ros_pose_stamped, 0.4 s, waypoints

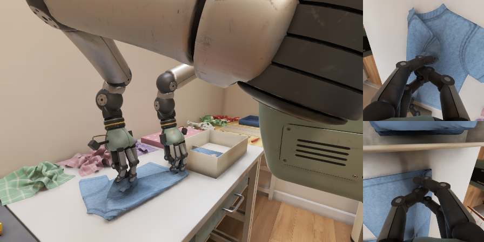R 455 -128 41, -29 -1 -96, -96 -2 29, 0, tips 0 2 140, 23 -12 140, 0 14 150, -23 -11 140. L 503 73 63, -29 0 -96, 96 1 -29, 0, tips 0 -5 139, 23 11 140, 0 -18 150, -23 14 139. Base. Camera 66 456 352, 54 -82 -19, -83 -55 5
right_pose: {position: {x: 0.4547, y: -0.1284, z: 0.0411}, orientation: {x: 0.706, y: -0.692, z: -0.101, w: 0.107}}
right_gripper: {position: 0.0000}
right_thumb: {thumb_x: 0.0000, thumb_y: 0.0021, thumb_z: 0.1404}
right_index: {index_x: 0.0230, index_y: -0.0119, index_z: 0.1396}
right_middle: {middle_x: 0.0000, middle_y: 0.0144, middle_z: 0.1501}
right_ring: {ring_x: -0.0230, ring_y: -0.0110, ring_z: 0.1403}
left_pose: {position: {x: 0.5034, y: 0.0733, z: 0.0627}, orientation: {x: -0.696, y: -0.702, z: 0.107, w: 0.104}}
left_gripper: {position: 0.0000}
left_thumb: {thumb_x: 0.0000, thumb_y: -0.0048, thumb_z: 0.1395}
left_index: {index_x: 0.0230, index_y: 0.0110, index_z: 0.1398}
left_middle: {middle_x: 0.0000, middle_y: -0.0181, middle_z: 0.1496}
left_ring: {ring_x: -0.0230, ring_y: 0.0137, ring_z: 0.1392}
base: {forward: 0.0000, left: 0.0000, turn_left: 0.000}

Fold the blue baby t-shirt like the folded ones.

right_pose: {position: {x: 0.4617, y: -0.1293, z: 0.0358}, orientation: {x: 0.704, y: -0.690, z: -0.117, w: 0.122}}
right_thumb: {thumb_x: 0.0000, thumb_y: 0.0192, thumb_z: 0.1270}
right_index: {index_x: 0.0230, index_y: -0.0129, index_z: 0.1396}
right_middle: {middle_x: 0.0000, middle_y: -0.0146, middle_z: 0.1371}
right_ring: {ring_x: -0.0230, ring_y: -0.0126, ring_z: 0.1393}
left_pose: {position: {x: 0.5178, y: 0.0729, z: 0.0471}, orientation: {x: -0.693, y: -0.701, z: 0.119, w: 0.119}}
left_thumb: {thumb_x: 0.0000, thumb_y: -0.0214, thumb_z: 0.1283}
left_index: {index_x: 0.0230, index_y: 0.0134, index_z: 0.1388}
left_middle: {middle_x: 0.0000, middle_y: 0.0100, middle_z: 0.1385}
left_ring: {ring_x: -0.0230, ring_y: 0.0141, ring_z: 0.1389}
base: {forward: 0.0000, left: -0.0002, turn_left: 0.000}
